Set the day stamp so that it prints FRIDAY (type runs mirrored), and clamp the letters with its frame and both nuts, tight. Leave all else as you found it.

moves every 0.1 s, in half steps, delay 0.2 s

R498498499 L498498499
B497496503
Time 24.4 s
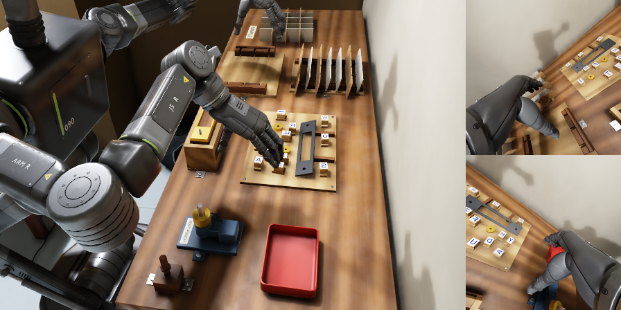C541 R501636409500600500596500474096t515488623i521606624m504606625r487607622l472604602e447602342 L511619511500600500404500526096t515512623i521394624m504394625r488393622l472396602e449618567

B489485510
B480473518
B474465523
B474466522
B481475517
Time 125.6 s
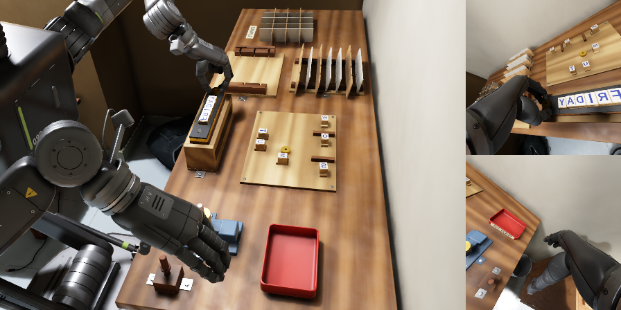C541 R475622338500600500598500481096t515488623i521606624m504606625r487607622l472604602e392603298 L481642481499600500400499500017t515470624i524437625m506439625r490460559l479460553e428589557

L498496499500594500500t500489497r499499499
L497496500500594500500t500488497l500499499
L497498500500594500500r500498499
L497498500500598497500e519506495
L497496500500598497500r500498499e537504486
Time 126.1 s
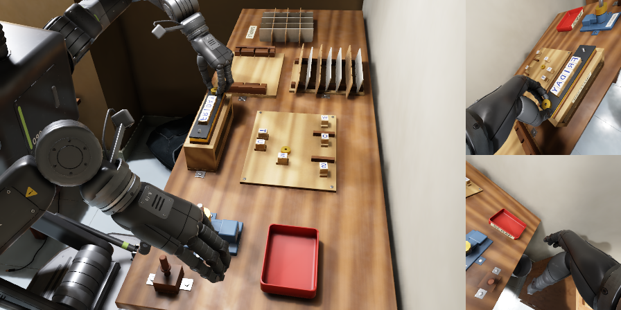C541 R475622338500600500598500481096t515488623i521606624m504606625r487607622l472604602e392603298 L481642481499600500427499568016t515470624i524437625m506439625r490459557l479459551e420597562

L497498500500604500500
L496498499500614500500
L496496499498596499500t500494499i499504499m500504499
L496496499498552499500t500501500i500501500m500501500r500501500
L494498501500518500500i500499500m500498500
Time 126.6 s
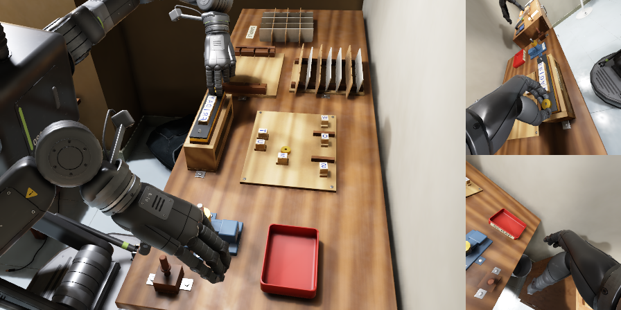C541 R475622337500600500598500481096t515488623i521606624m504606625r487607622l472604602e392603298 L481642480500600500516500599016t515470624i524437625m506439625r490457556l478458551e433596555

Lt500501500i500498500m500498500
Lt500501500m500497500
hold
L497500500
Lt500500499i500501500
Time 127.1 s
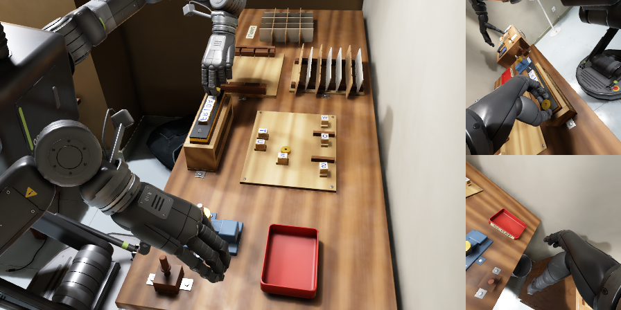C541 R475622338500600500598500481096t515488623i521606624m504606625r487607622l472604602e392603298 L481642480500600499529501596021t516472624i524435625m506437625r490458556l478458551e435596554

Lm501499500
L497498500502470501500
L499498502503426500500
L499496502501398498500m500499500
L499498502498394499500
L500496500498398499500t500500501
L500496500500400500500
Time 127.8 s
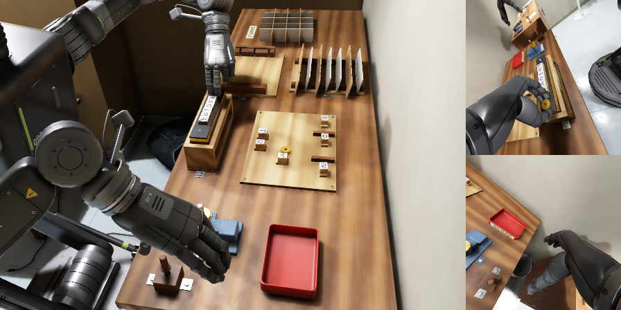C541 R475622338500600500598500481096t515488623i521606624m504606625r487607622l472604602e392603298 L481642481500600501480499598022t516472623i524435625m507435625r490458556l478458551e424599561

L498496499500402500500m500502499
L500498500500404500500
L500498500500404500500m500501500e526476487
L500498500500402500500
L500496500501400498500
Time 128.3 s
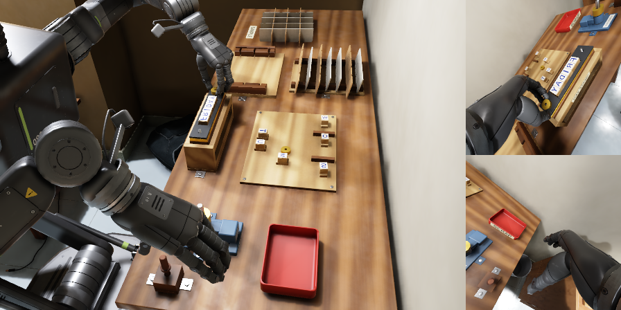C541 R475622338500600500598500481096t515488623i521606624m504606625r487607622l472604602e392603298 L481642481499600500418499557021t516472624i524435625m506436625r490458556l478458551e421600562

L500498500501394498500e585446443
L500498500500386500500
L500498500500382500500e596440410
L498498499500382500500e585438401
L497498500502380501500t500498499e564418395
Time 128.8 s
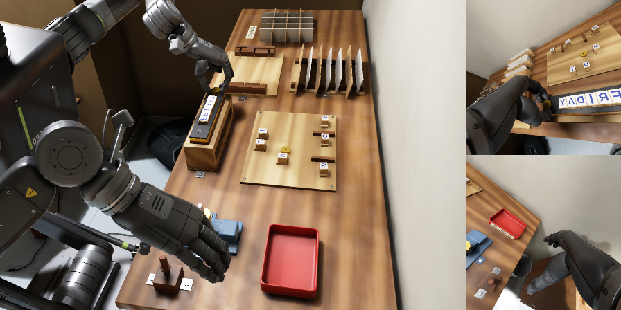C541 R475622338500600500598500481096t515488623i521606624m504606625r487607622l472604602e392603298 L481642481500600499408499461022t515473625i524435625m506436625r490458556l478458551e443586546

L497498500502378501500e546420401
L497496500502382501500t501498499e530428409
L499498502499404502500e519456435
L499498502499426502500t501498500
L497502503499442502500t501498500e507484472
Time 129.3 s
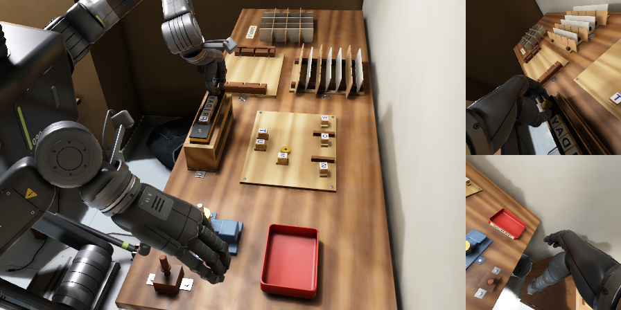C541 R475622337500600500598500481096t515488623i521606624m504606625r487607622l472604602e392603298 L481641480500600500484500401021t515472624i524435625m506436625r490458556l478458551e453570524

L496504502500446503500t501501500r500500502l500501502e493446448
L499500502500452500500t500501500i500504500m500504500r500502510l501503509e478418428
L499498502500460500500t500501500e475422429
L500498503498476499500i500505500m500505500e482454452
L500498503498492499500i499500500m500501500
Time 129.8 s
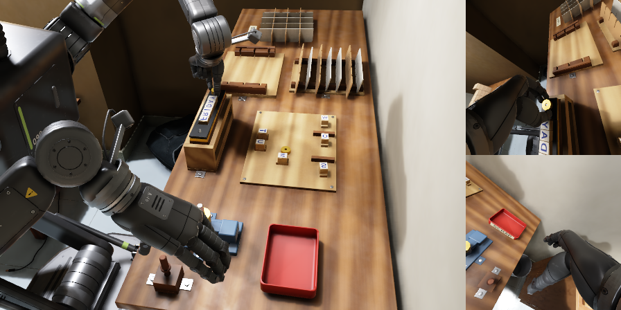C541 R475622337500600500598500481096t515488623i521606624m504606625r487607622l472604602e392603298 L481642480500600500532500405021t515473624i524437625m506438625r490459562l479461556e451557511

L497500503500530500500t501494499i499502499m500503498l500499500e499506514
L499498502500576500500t501488497i499504498m500504497r500500497l500500498e501526550
L499498502500608500500t501485497i499507498m499506498l501500497e495532570
L499498502500618500500t500487497m499505498r500500497l501500497e486540584
L499498502498620499500m500506498r500500497l501499497e476550596
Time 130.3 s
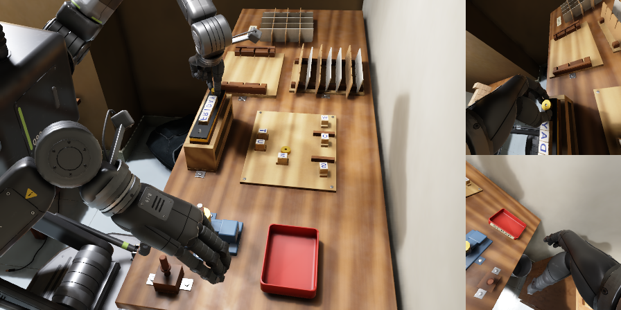C541 R475622337500600500598500481096t515488623i521606624m504606625r487607622l472604602e392603298 L481642480500600500507500400018t516472624i523439625m507440625r490460564l479461558e449558517

L499500502498622499500r500500497e466570612
L500498500498622499500t499488497r500500497l500500498e455588620
L500498500500620500500r500500497l500500498
L499498502500618500500
L497498500501614498500r500499498l500499498
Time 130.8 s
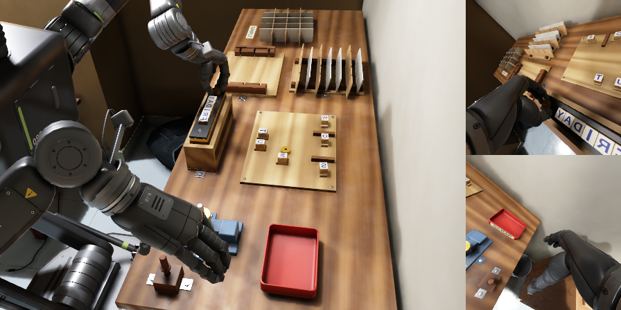C541 R475622338500600500598500481096t515488623i521606624m504606625r487607622l472604602e392603298 L481642481499600500423499437017t516471624i523438625m507440625r490460560l479460555e443571538

L497498500498608499500
L498498499498600499500
L498498499498596499500r499499499l500499499
L497498500500594500500
L497498500500596500500t499490497m499505498
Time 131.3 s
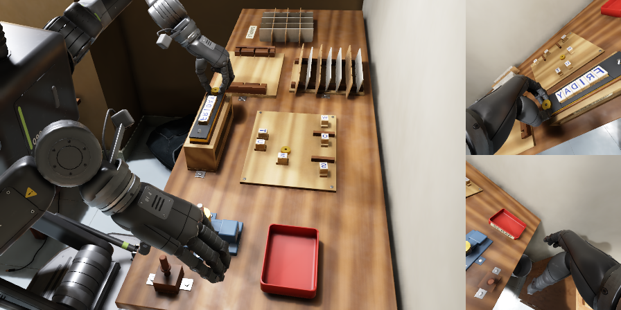C541 R475622338500600500598500481096t515488623i521606624m504606625r487607622l472604602e392603298 L481642481500600500404500527017t515471624i523438625m507440625r491459558l479460552e424592560

L497498500500596500500t499488497m499506498r500499499l500499499
L497498500500596500500
Re502500501 L497498500500598500500r500499499e539504483
L497498500500604500500
L496500499500614500500t498491498i500506498m500505498
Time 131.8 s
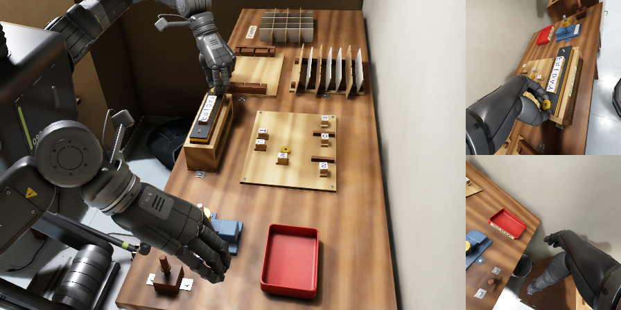C541 R475622338500600500598500481096t515488623i521606624m504606625r487607622l472604602e392603298 L481642480500600500462500592017t515471624i523438626m506439625r490458556l478458551e424597561

L496498499500592500500t499496499i500503499m500502499
L496498499500548500500t501500500i500499500m500499500
L496498502500516500500t501501500
Lt501502500i499498500m500497500
Lt500502500i500498500m500497500
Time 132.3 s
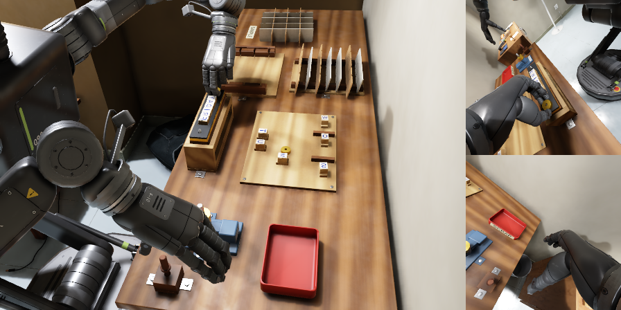C541 R475622337500600500598500481096t515488623i521606624m504606625r487607622l472604602e392603298 L481642480500600500529500596018t515472624i524437626m506440625r490457556l478458551e435596554

Lt500502500i500498500m500497500
Lt500501500
L497500500501488498500t500499500m500497501
L497498500501448498500
L497496500500410500500m500497501
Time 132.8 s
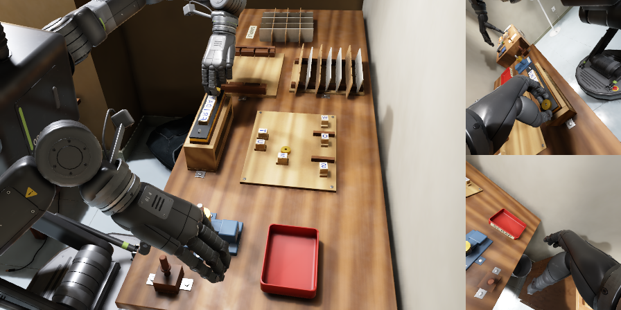C541 R475622338500600500598500481096t515488623i521606624m504606625r487607622l472604602e392603298 L481642480500600500529500596023t515474624i523434626m505437625r490457556l478458551e435596554

L499496502500392500500
L500496500500396500500
L500496500500400500500m500501500
L498496499498404499500
L498498499498404499500i500499500m500499500r500501502l500501501e493492499
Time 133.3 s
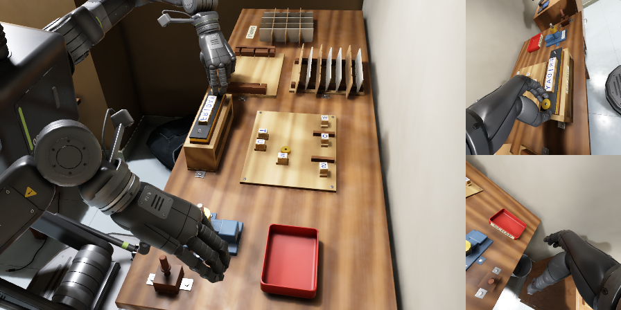C541 R475622338500600500598500481096t515488623i521606624m504606625r487607622l472604602e392603298 L481642481499600501448499585024t515473624i523434626m506434626r490457556l478458551e422601562

L498498499500404500500m501499499r500502506l501502505
L500496500500404500500
L500500500500398500500r500501503l500501503
L502498501500394500500i500501500r500500502l500502503e578448448
L500498500500390500500r500500502
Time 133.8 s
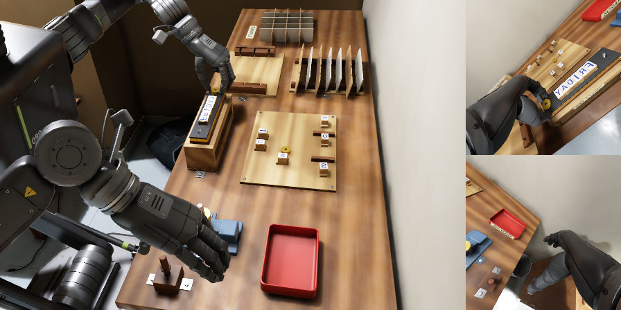C541 R475622338500600500598500481096t515488623i521606624m504606625r487607622l472604602e392602298 L481641481500600500404500527024t515473624i524433626m506434625r490459561l479460555e424598561

L500496500502384501500l501501503
L498498499502380501500r500500502e596440403
L498498499502380501500r500500502e577426395
L497498500502380501500r500500502l500499501e552412398
L497496503502380501500r500500502e534418404
